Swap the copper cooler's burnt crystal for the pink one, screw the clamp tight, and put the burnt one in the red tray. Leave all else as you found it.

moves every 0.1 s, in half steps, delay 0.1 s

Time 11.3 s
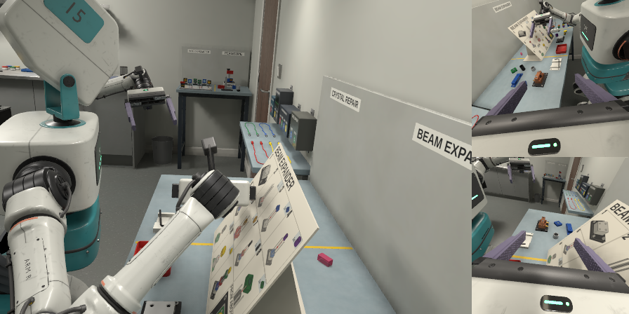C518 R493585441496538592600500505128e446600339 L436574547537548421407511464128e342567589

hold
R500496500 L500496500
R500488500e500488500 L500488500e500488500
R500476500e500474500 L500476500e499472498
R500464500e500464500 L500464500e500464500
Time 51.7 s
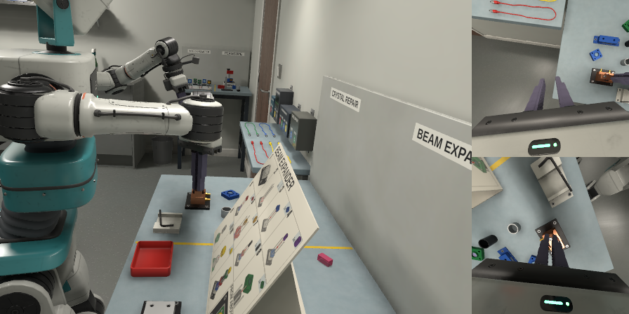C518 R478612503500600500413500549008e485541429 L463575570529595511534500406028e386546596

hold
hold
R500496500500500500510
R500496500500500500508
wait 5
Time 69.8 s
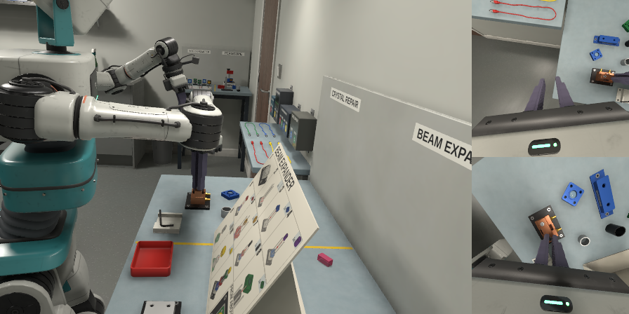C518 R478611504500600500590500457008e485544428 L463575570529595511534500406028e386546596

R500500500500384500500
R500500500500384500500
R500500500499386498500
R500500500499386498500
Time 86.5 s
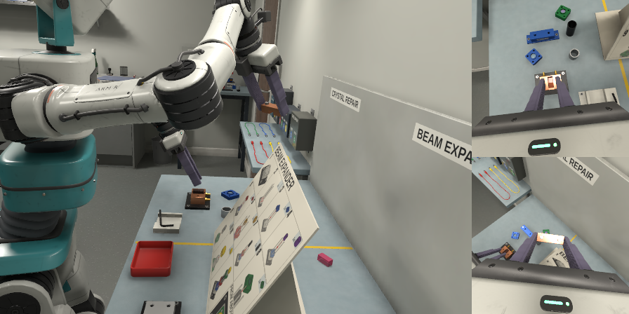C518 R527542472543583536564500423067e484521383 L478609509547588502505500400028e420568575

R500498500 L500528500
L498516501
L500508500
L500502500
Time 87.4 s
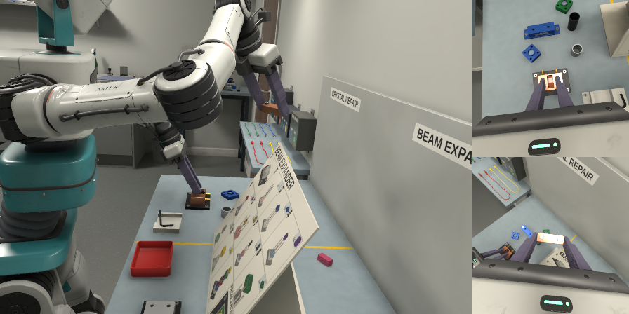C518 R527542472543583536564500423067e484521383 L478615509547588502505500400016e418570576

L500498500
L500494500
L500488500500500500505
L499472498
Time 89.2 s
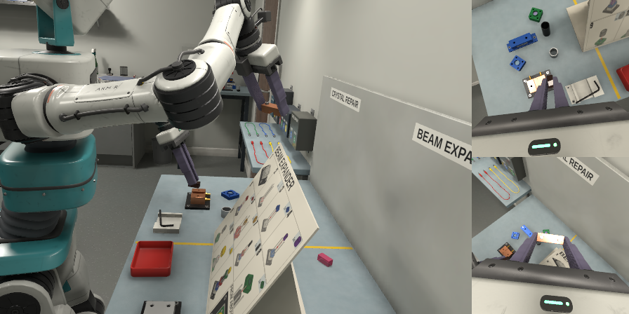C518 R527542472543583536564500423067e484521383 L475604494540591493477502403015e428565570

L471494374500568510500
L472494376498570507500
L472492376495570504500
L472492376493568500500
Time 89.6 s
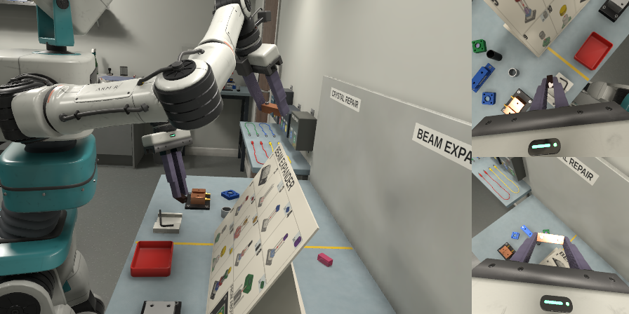C518 R527542472543583536564500423067e484521383 L469602466525594476431500428015e440563555

L473492378490568497500
L473490378486568495500
L474492382486564495500
L478508404488552494500
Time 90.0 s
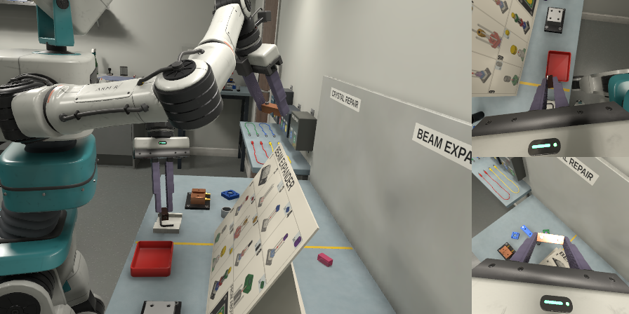C518 R527542472543583536564500423067e484521383 L463601439509591460404498472015e447562539

L486522431488536494500
L494530465492518496500
L498530491
L501518502
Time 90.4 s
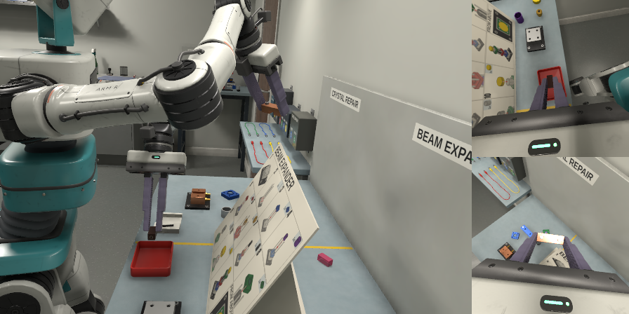C518 R527542472543583536564500423067e484521383 L460605426502588453400500495015e448565529

L500506503
hold
hold
L500512500
L499528498
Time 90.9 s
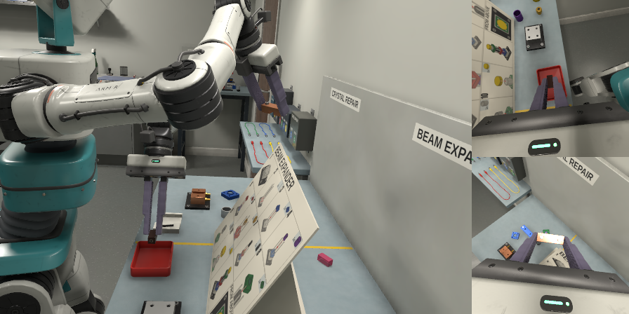C518 R527542472543583536564500423067e484521383 L460607426503588453400500495015e447566530

L499542498
L499548498
L500542500
L500532500
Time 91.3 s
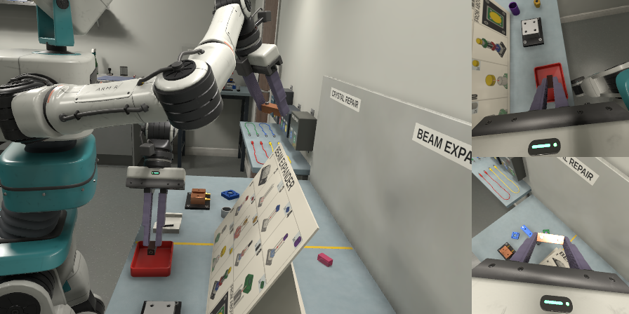C518 R527542472543583536564500423067e484521383 L460615426503588453400500495015e445570530

L500522500
L500514500
hold
L499502498
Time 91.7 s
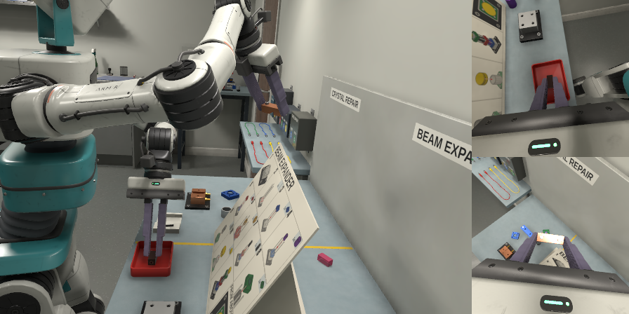C518 R527542472543583536564500423067e484521383 L460621426503588453400500495015e444572531

hold
hold
L499502498500502500510
L499502498500502500507
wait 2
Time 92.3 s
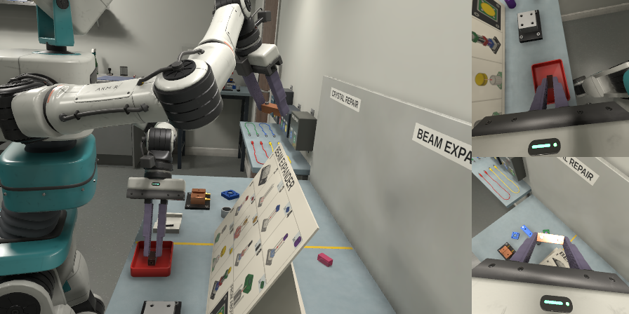C518 R527542472543583536564500423067e484521383 L460621426502588453400500495015e444572531

hold
hold
L500492500
L500482500
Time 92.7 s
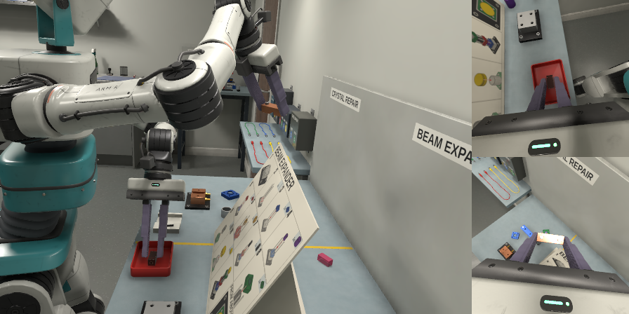C518 R527542472543583536564500423067e484521383 L460621426502588453400500495022e444572530

L500464500
L500442500
L502426509501496502500
L505420524503490500500
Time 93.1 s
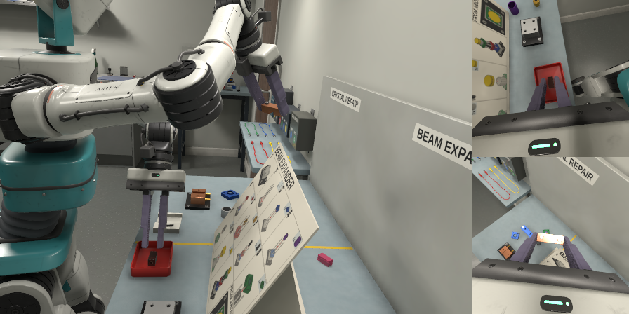C518 R527542472543583536564500423067e484521383 L460613426502588453400500495022e446569530

L512424549504480502506
L516434578507470502500
L521442594508464501500
L522446599507462502500e491474562
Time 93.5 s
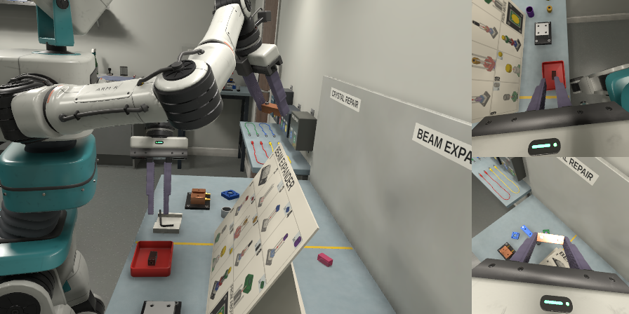C518 R527542472543583536564500423067e484521383 L462597437508590457402500480028e448560537

L521448602506460501500e486476561
L521448602506460501500
L521446602504460499500
L522446603504460499500
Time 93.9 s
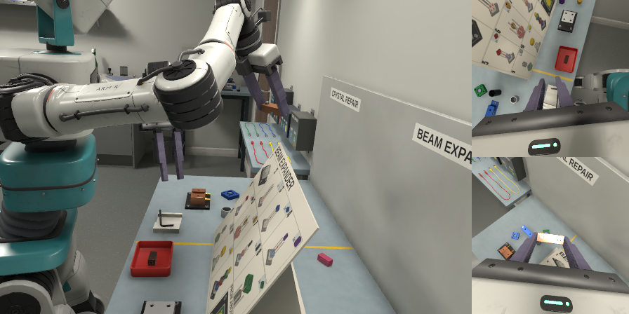C518 R527541472543583536564500424067e484521383 L467584459520591464412500452028e445554551

L522446603503460498500
L523446600502460496500e464440569
L523446600502460496500
L521444602499460496500e454450559
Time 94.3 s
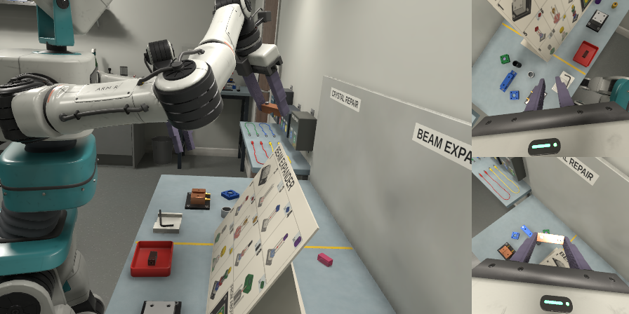C518 R527542472543583536564500424067e484521383 L472572482532591474431503428028e438544566

Re499498498 L521446602498460494500e446448561
L521446602498460494500
L521444602497460492500
L521442602496462491500
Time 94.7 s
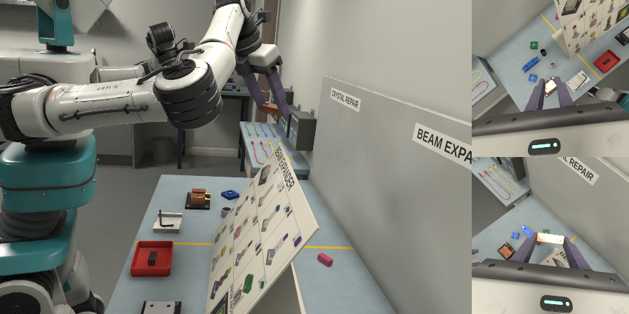C518 R527542472543583536564500423067e484521382 L477560504542589484457504410028e427534579

L521444602496462491500e443470538
L521444602494462489500e438466537
L517450590494466489500e449480528
L513462568497474492500e469490516
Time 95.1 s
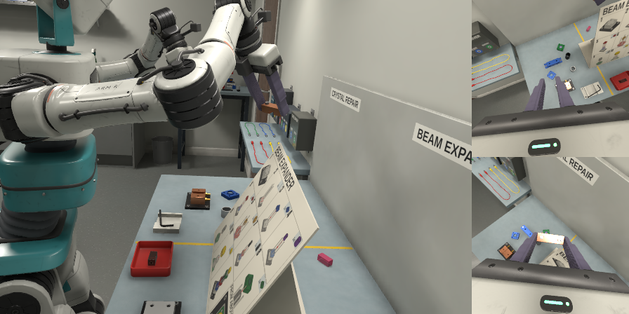C518 R527541472543583536564500424067e484521382 L481547527552585494485502401028e414528587

L510478540499484496500
L504492515499494498500
L500498503
hold
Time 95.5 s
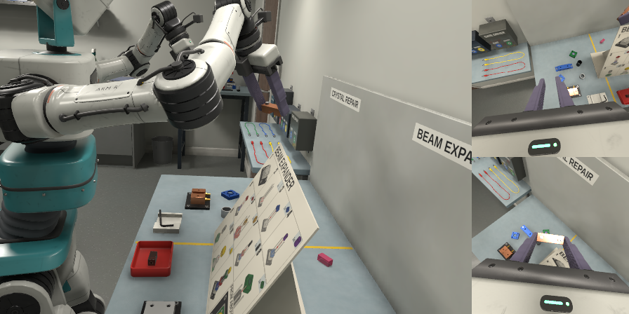C518 R527542472543583536564500423067e484521383 L483541537556583499498500400028e409527589

hold
hold
B500500498
B500500491
B499500481
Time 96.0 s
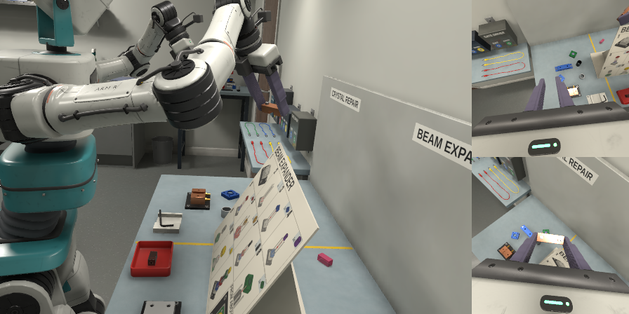C518 R527542471543583535564500423067e484521382 L483541537556583498498500400028e410527589

B499500471
R500498497 L500500497 B498500461
R500498497 B498500453
B498500445
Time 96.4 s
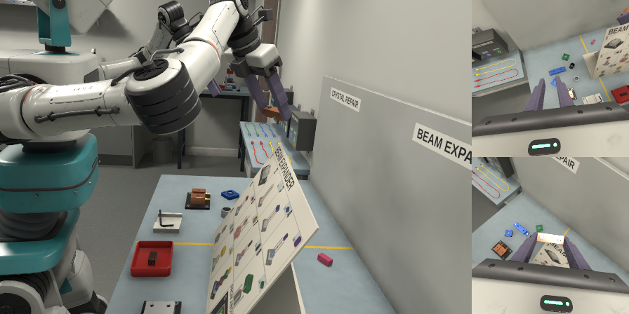C518 R527542456546583531556500417067e476521374 L490542526555583493488500401028e420527586

B498500439
R499500498 L500500497 B497500433
B497500428
B497501425
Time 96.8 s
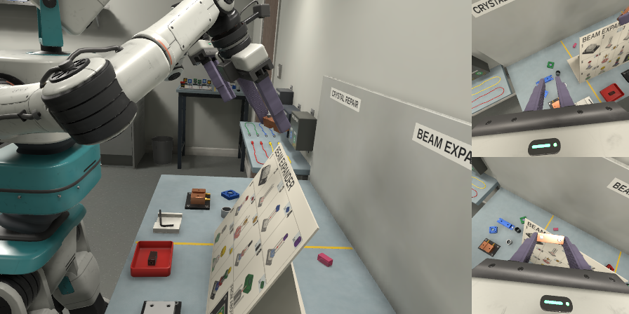C518 R522542427552583521539500408067e458521357 L500542502552583482468500405028e442527576

R499498498 B497501423
B497500422
B497500422
B497500424
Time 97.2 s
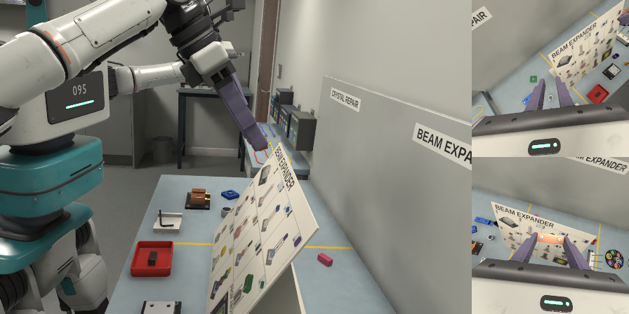C518 R509542394555583508515500401067e430521342 L506542473547583470447500415028e467526558

B498500427
B498500431
B497500436
B497500443
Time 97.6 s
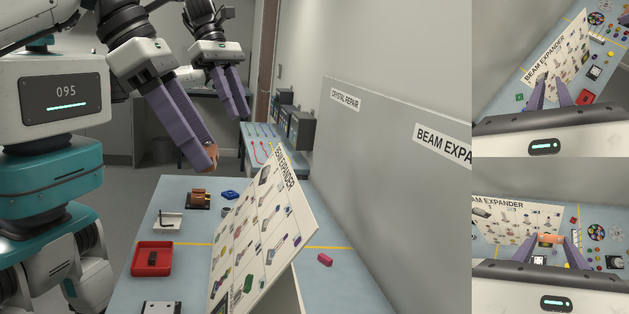C518 R491542367556583496493500400067e401521333 L505542444539583461429500429028e487526536

L500498503 B498500451
R502498503 B499500459
B499500468
B499500477
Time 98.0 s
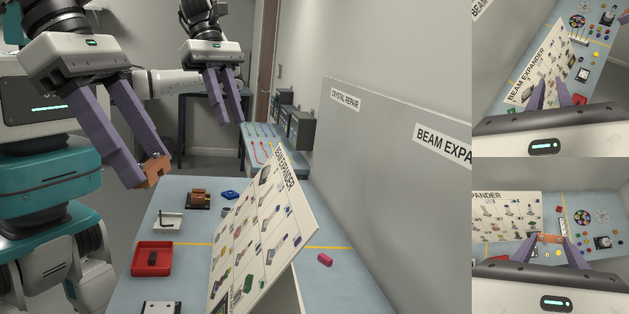C518 R475542352555583488479500402067e380521332 L501542426533583455420500440028e497526518

L500500503 B499500487
R501498502
hold
L501500502
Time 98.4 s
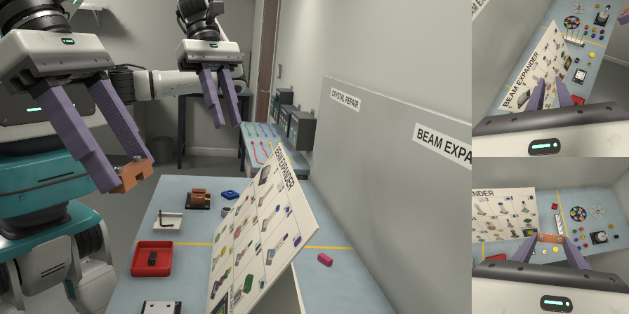C518 R472542349554583486476500403067e374521332 L499542423531583454418500443028e499527513

hold
hold
L525504504500500500508
L556508505497498500500
L588510507
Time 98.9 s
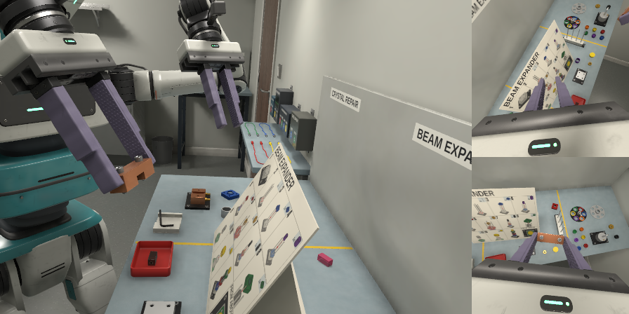C518 R472542349554583486476500403067e375521332 L502542423532583454418500443028e499527514

L609512508496496498500
L617514510496496498500
L618516511496496498500
L616522511
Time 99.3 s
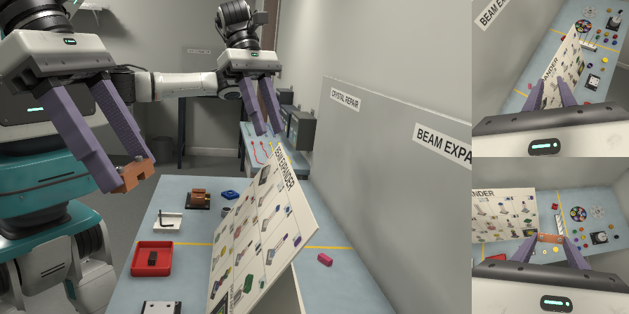C518 R472542349554583486476500403067e375521332 L524545425533582453419498441036e498532519

L608532511501500502500
L593556508510504507500
L578580507517510512500
L568590507522514516500
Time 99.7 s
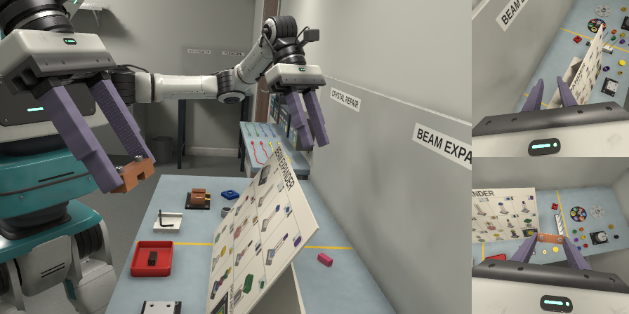C518 R472542349554583486475500403067e375521332 L547553428529584455419497442036e499534516

L563592508522516516500
L549594508516520511500
L532602513505524504500
L513608518494528495500
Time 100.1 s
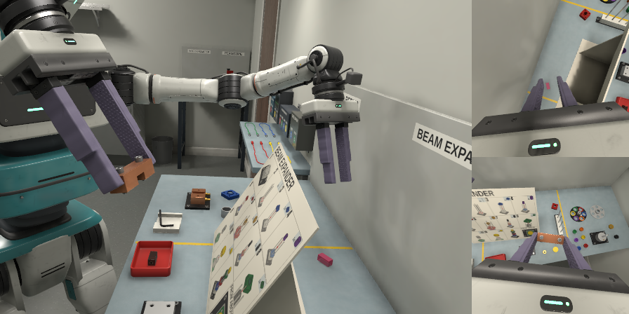C518 R472542349554583486475500403067e375521332 L561573430514593465412495452036e500536502

L501610522485530486500
L494602519484526485500
L492590513487520490500
L496566505491512494500
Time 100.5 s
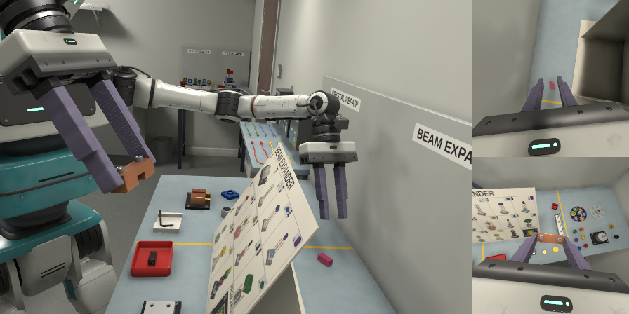C518 R472542349554583486476500403067e375521332 L562597434512589455404499472036e498549513

L498544501
L500520500500500500500
hold
L499500498
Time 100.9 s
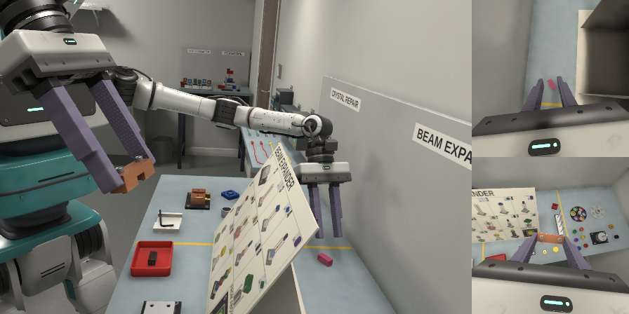C518 R472542349554583486476500403067e375521332 L562608435511587451403500478036e497554516

hold
hold
L500510500
L499522498500498500500
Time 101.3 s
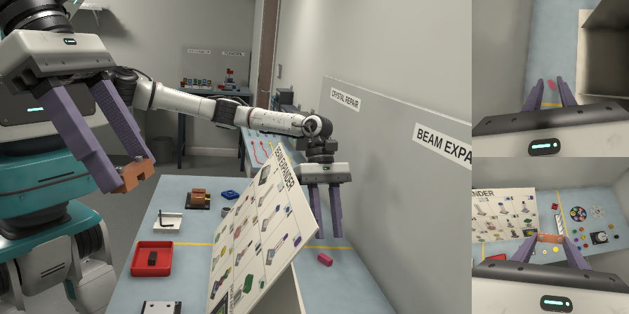C518 R472542349554583486476500403067e375521332 L562608434511587451403500478036e497554516

L499538498
L497548500500498500500
L499544498
L500536500
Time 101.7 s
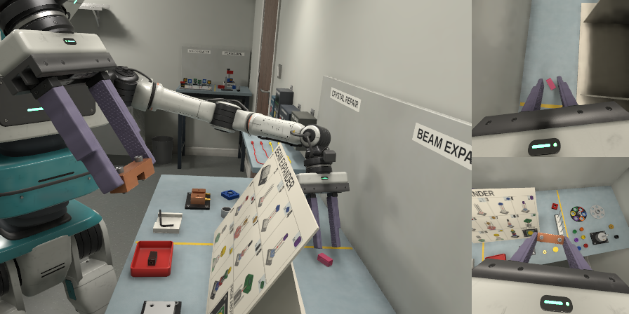C518 R472542349554583486476500403067e375521332 L562616434512587452403500476036e496557515

L500524500
L498514501
L500506500
hold
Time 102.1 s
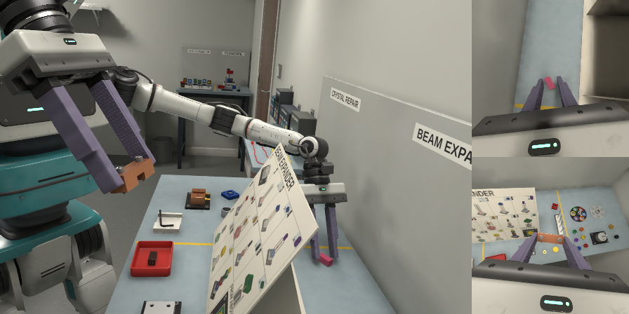C518 R472542349554583486476500403067e375521332 L561622434512587452403500476036e496559515

hold
L500498500500500500474
hold
hold
hold
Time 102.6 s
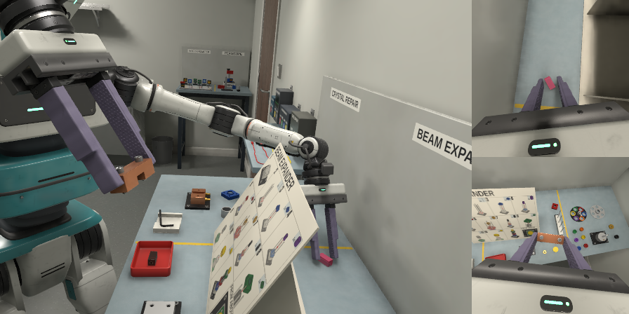C518 R472542349554583486476500403067e375521332 L561622434512587452403500476030e496559515

hold
hold
L500500500500500500495
L500500500500500500504
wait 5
L500496500
L500488500
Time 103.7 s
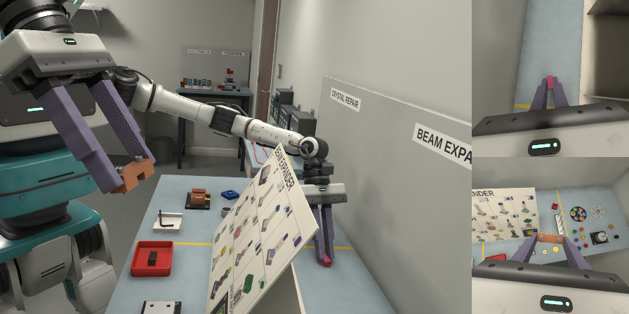C518 R472542349554583486476500403067e375521332 L561622434512587452403500476015e496559515

L501472502
L501460502
L498460501
L500466500
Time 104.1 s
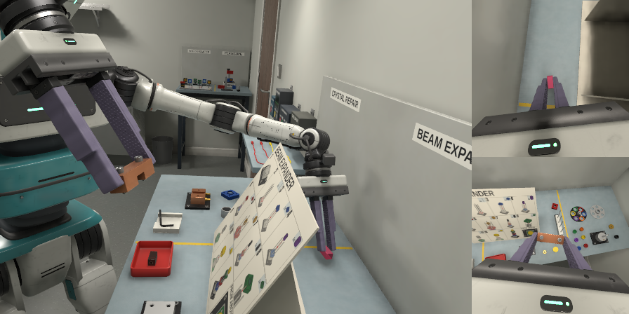C518 R472542349554583486476500403067e375521332 L562615434512587452403500476015e496557515

L500482500
L500494500
hold
hold
L508478501497488502500
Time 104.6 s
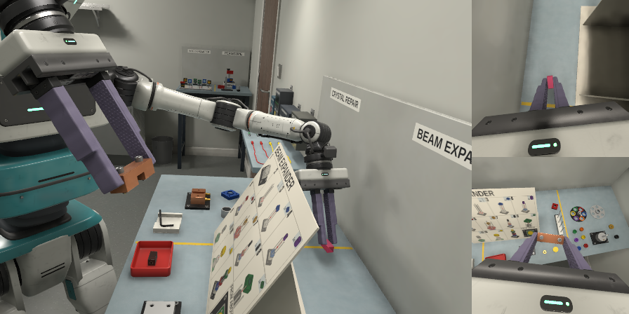C518 R472542349554583486476500403067e375521332 L562612434512587452403500476015e497555516

L517452502495472506500
L526422505490458510500
L532402506487448512500
L526392505487446512500
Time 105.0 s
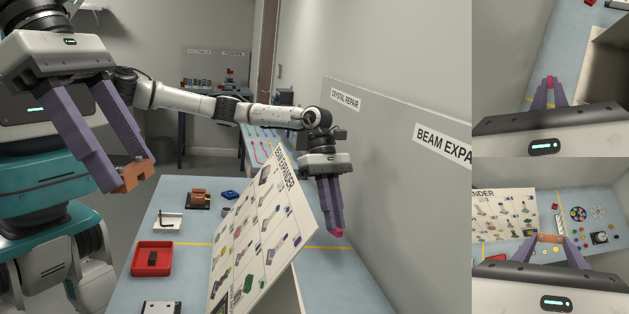C518 R472542349554583486476500403067e375521332 L566599435519585451412493453015e497552517

L513394500487454510500
L486400495494468505500
L461406492500480500500
L446408488503488498500
